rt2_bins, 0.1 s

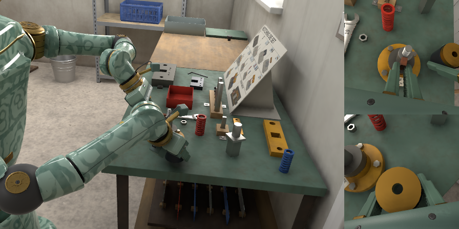R 658 84 25, 29 57 -77, 89 -46 0, 58. L 582 175 79, 63 7 -77, 12 -99 0, 9. Base. Camera 743 -622 535, -13 87 -48, 98 19 7

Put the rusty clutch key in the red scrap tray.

0 128 128 128 128 128 128 145 128 128 133 128 128 128 255 128 128 128
